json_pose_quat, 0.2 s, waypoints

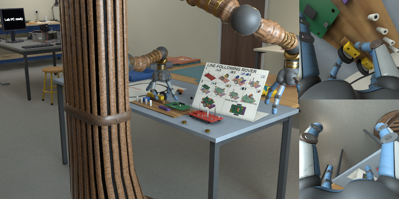R 514 -631 968, 0 0 -100, 0 100 0, 195, tips 0 -110 179, 109 0 179, 0 109 179, -109 0 179. L 544 277 825, 0 0 -100, -100 2 0, 58, tips 0 38 179, 142 0 161, 0 -39 179, -146 0 158. Base. Camera -1030 -1512 1467, 61 74 -27, 77 -64 -1
{"right": {"position": [0.514, -0.631, 0.968], "rotation": [0.001, 0.000, -1.000, -0.001], "gripper": 0.195, "thumb": [0.000, -0.110, 0.179], "index": [0.109, 0.000, 0.179], "middle": [0.000, 0.109, 0.179], "ring": [-0.109, 0.000, 0.179]}, "left": {"position": [0.544, 0.277, 0.825], "rotation": [0.001, -0.700, 0.714, -0.001], "gripper": 0.058, "thumb": [0.000, 0.038, 0.179], "index": [0.142, 0.000, 0.161], "middle": [0.000, -0.039, 0.179], "ring": [-0.146, 0.000, 0.158]}, "base": [0.000, 0.000, 0.000]}

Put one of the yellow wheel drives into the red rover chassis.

{"right": {"rotation": [0.000, 0.000, -1.000, -0.001]}, "left": {"gripper": 0.048, "thumb": [0.000, 0.032, 0.179], "index": [0.146, 0.000, 0.157], "middle": [0.000, -0.034, 0.179], "ring": [-0.146, 0.000, 0.157]}}
